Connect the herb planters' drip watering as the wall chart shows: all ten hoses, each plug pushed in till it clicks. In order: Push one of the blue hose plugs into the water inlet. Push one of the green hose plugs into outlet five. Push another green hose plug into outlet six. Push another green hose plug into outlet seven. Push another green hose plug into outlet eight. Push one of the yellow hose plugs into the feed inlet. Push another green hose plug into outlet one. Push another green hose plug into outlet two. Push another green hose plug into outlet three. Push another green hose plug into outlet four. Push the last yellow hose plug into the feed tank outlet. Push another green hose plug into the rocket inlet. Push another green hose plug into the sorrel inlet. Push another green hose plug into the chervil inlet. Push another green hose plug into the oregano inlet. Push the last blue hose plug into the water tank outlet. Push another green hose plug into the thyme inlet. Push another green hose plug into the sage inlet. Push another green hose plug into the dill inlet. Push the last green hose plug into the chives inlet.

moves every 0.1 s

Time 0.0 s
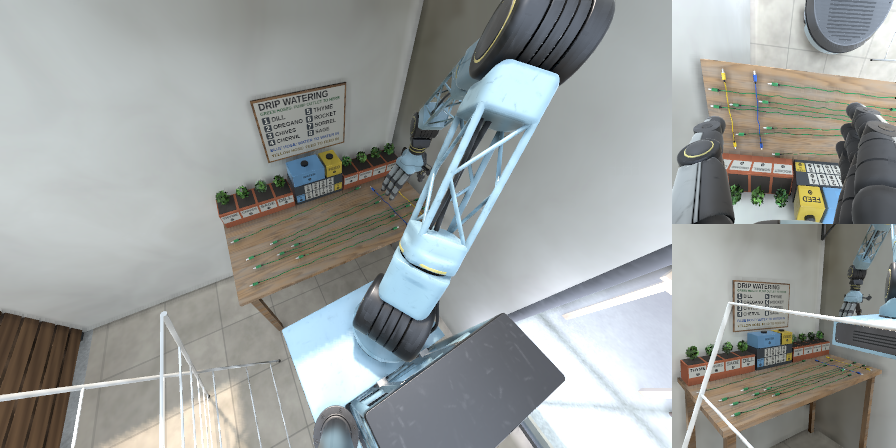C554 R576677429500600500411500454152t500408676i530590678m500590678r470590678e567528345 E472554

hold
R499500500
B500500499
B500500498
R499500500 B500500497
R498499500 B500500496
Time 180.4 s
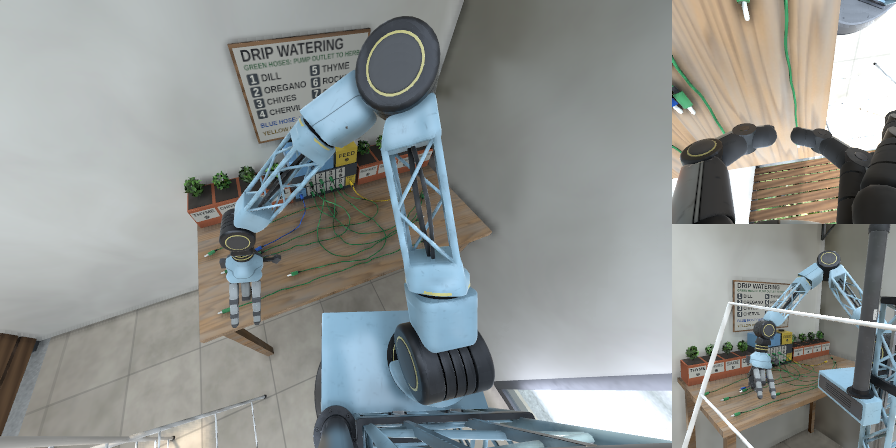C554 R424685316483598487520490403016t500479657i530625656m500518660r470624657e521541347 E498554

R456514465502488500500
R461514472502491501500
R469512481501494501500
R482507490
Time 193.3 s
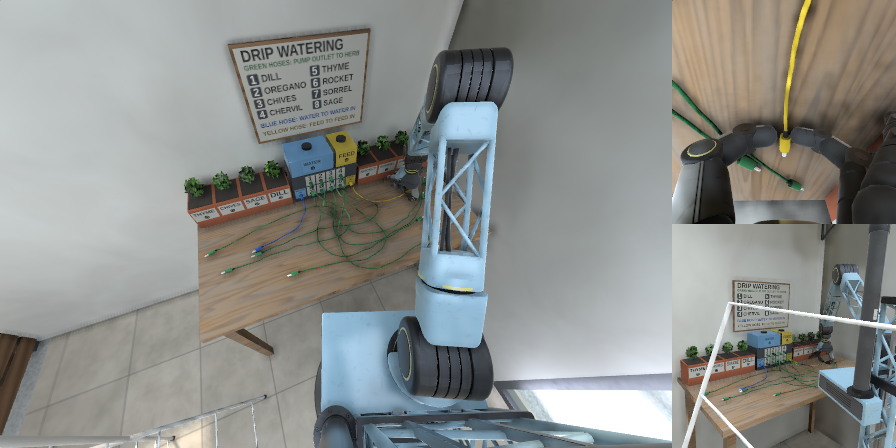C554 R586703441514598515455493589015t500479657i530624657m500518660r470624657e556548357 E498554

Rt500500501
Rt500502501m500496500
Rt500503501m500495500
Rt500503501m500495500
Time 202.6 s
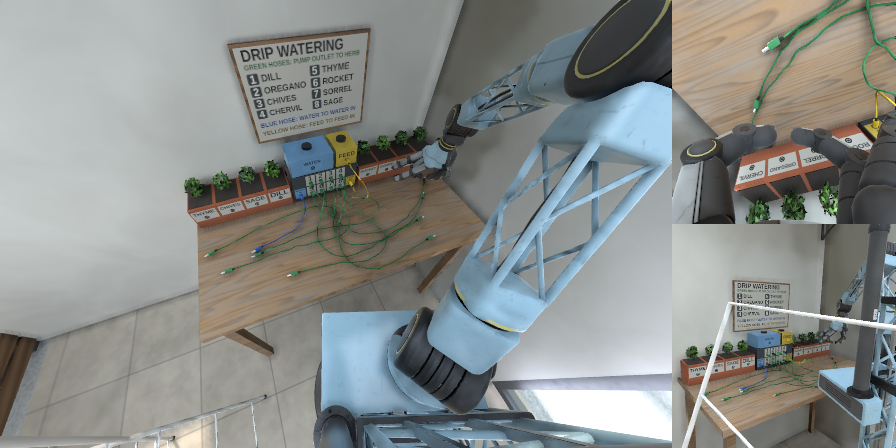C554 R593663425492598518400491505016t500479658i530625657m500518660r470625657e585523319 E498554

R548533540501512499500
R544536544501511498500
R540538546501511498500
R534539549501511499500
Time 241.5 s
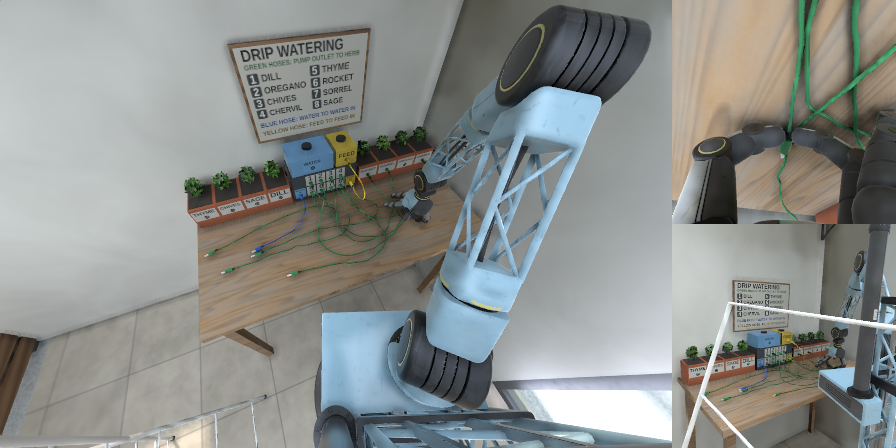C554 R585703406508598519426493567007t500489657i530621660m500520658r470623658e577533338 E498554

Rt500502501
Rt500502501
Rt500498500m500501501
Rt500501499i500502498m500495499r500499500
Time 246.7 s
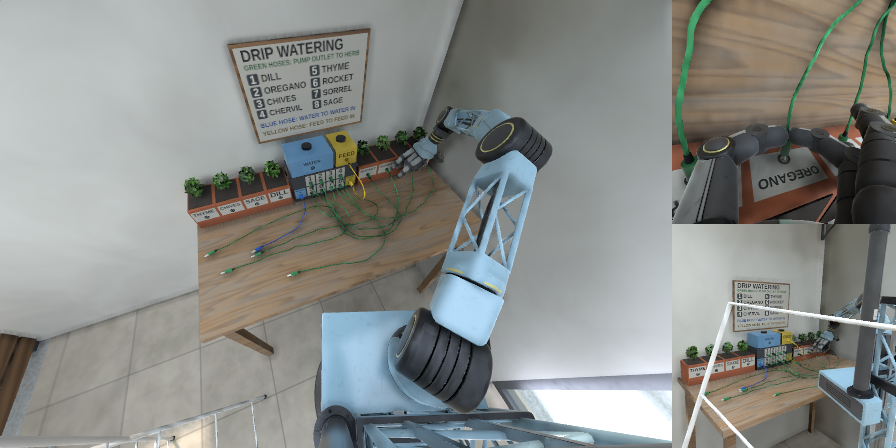C554 R593691469464593496416466459000t500493658i530595676m500515659r470595676e605586364 E498554

R495496505503500502500t500508494m500489494
R494497506503500501500t500509494m500487493
R495498506503500501500m500486493
R495497507
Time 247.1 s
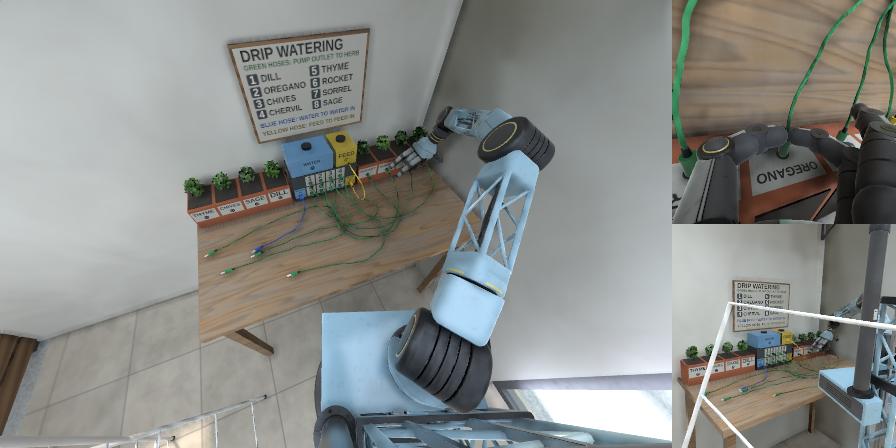C554 R592691470463593499416466458000t500492658i530595676m500515659r470595676e606585364 E498554

R494498509t500510493
R493498510
R493498509
R493498509
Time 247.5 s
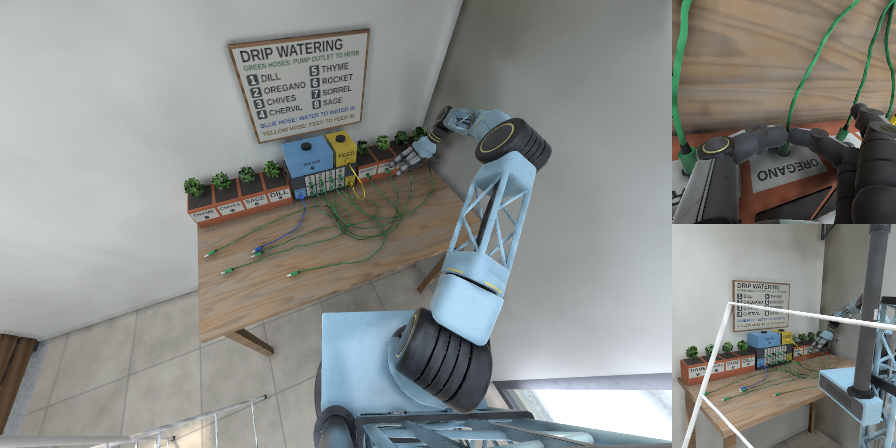C554 R591691472463593498416466458000t500492658i530595676m500515659r470595676e605586365 E498554

hold
hold
R496498505t500509494i500501500m500487493r500501499
R498499502t500503496i500510495m500492496r500510495
R500500499t500493499i500523486m500499499r500517491
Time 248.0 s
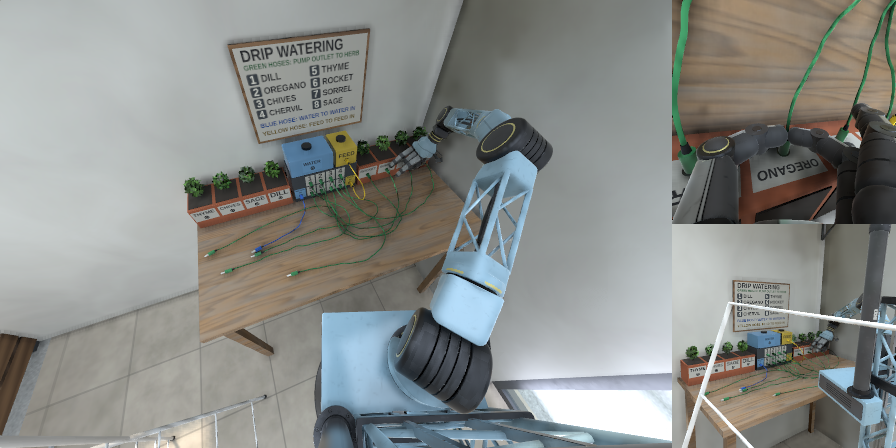C554 R592690471463593499416466457000t500492659i530597675m500514659r470597675e606586364 E498554

R501500497t500487501m500504501r500522487
R502499495t500487501i500516489m500505502r500517488
R505498491t500490500i500511491m500505502r500512491
R508492479t500496499
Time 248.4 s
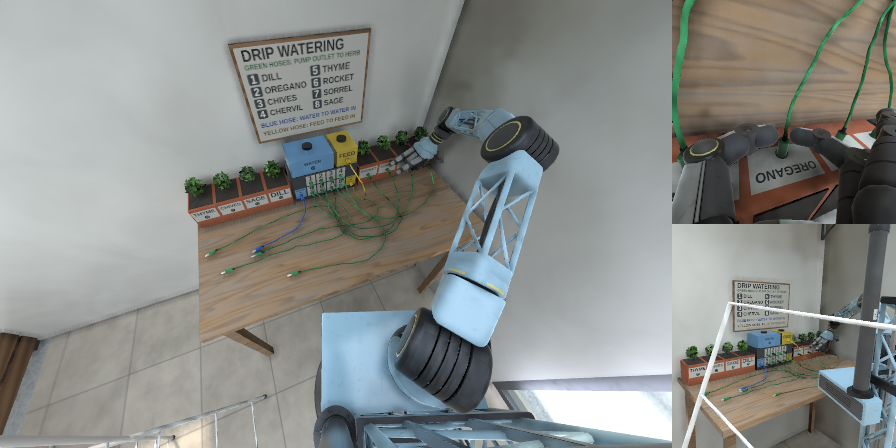C554 R593690469463593499416466457015t500480659i530620661m500518660r470618663e608584362 E498554

R509485465500498500500i500505496r500508493
R503478451501494499500r500505496
R493477443501490499500r500504497
R480478440501488499500t500501500
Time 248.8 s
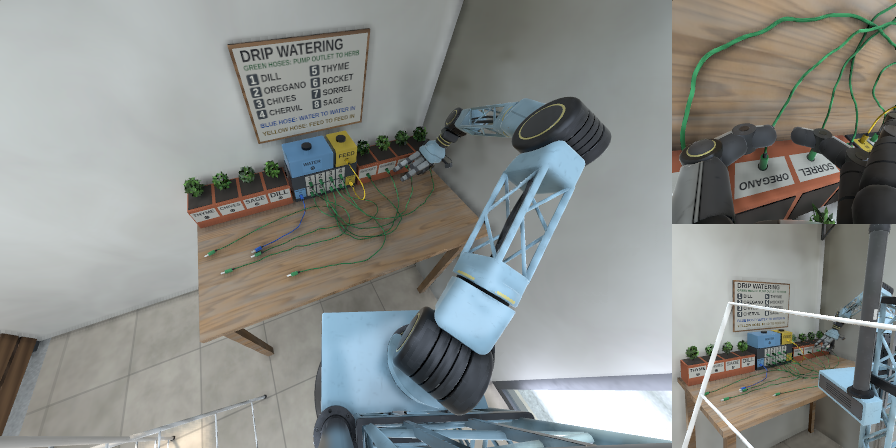C554 R593683451464593498419468451017t500479658i530625657m500519660r470624658e613566349 E498554

R471480441500487498500
R462483445500485498500
R456486449500485499500
R452489452501484499500
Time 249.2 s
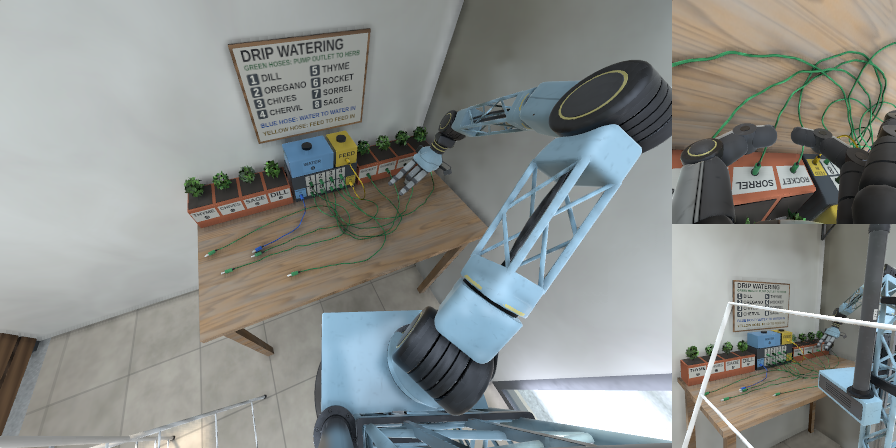C554 R580676429467594494429471435016t500479658i530625657m500519660r470624658e609548336 E498554

R449491454501484499500
R446492457501483499500
R445493460501483499500
R443495462501483499500
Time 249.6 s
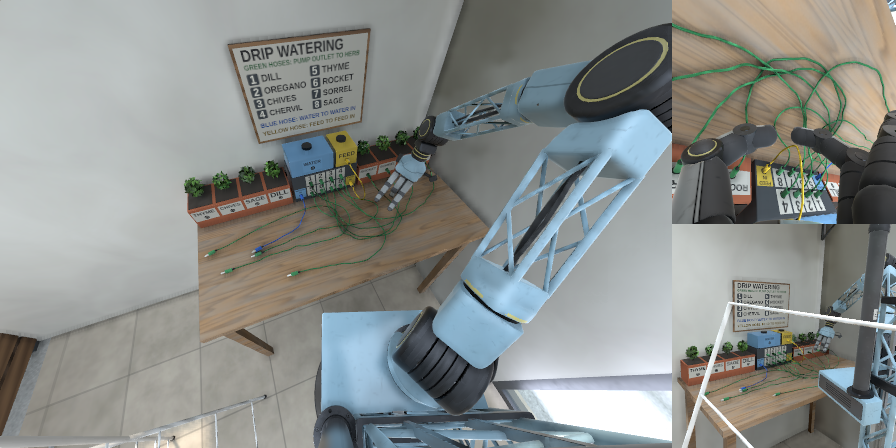C554 R558673411471595489446475420016t500479658i530625657m500519660r470624658e601537329 E498554

R442496464502482499500
R440498466502482499500
R441499467502482499500
R440500468502482500500
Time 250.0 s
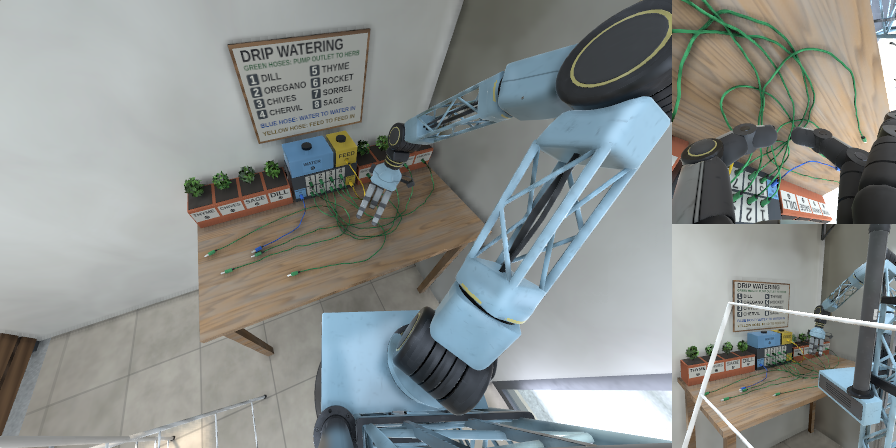C554 R534672396477596486467478408016t500479658i530625657m500519660r470624658e591530327 E498554

R439500470502482500500e472492505
R438501471502482500500
R437502473503483500500
R438504474503483501500
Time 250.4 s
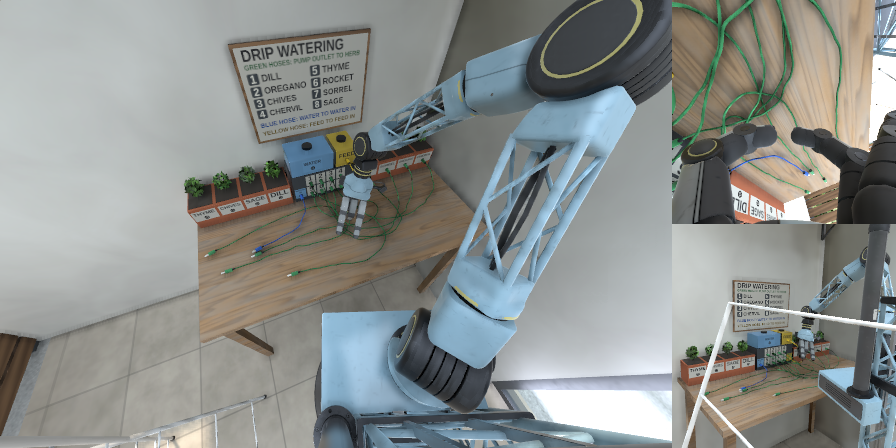C554 R509672385481597484491482402016t500479658i530625657m500519660r470624658e579528330 E498554

R438504475503483501500
R437506477502484501500
R436506478502484501500
R436508479503484501500
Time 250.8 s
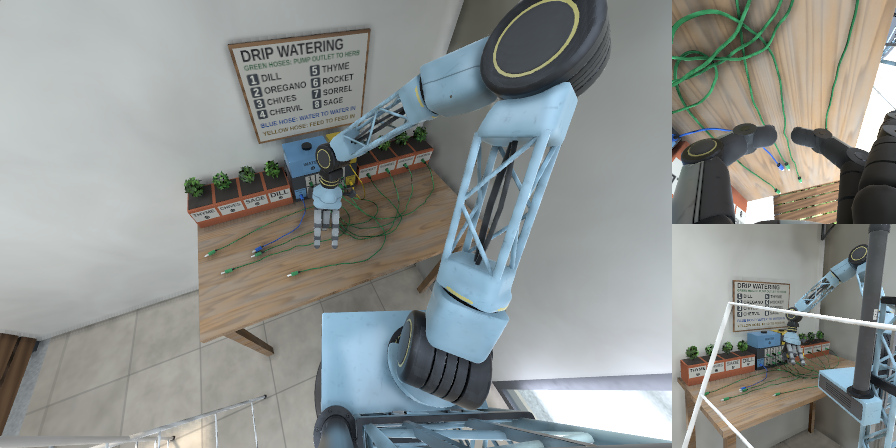C554 R483675375484597483515486402016t500479658i530625657m500519660r470624658e566530338 E498554

R436509481503484502500
R435510482502484502500e457515521
R436512484502485502500e454518521
R435515487503486502500
